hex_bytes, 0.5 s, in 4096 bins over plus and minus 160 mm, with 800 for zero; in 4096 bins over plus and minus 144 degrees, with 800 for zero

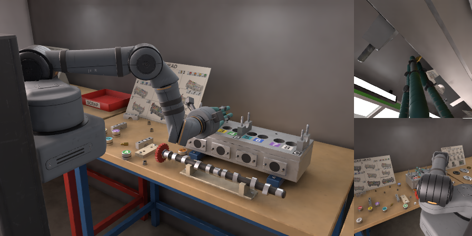R 186 383 1111, 60 7 80, -4 100 -5, 16. Base. Camera 1359, 0 34 94, 100 0 0

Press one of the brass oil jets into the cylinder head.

80B89B8127FE80180AEF0800800800
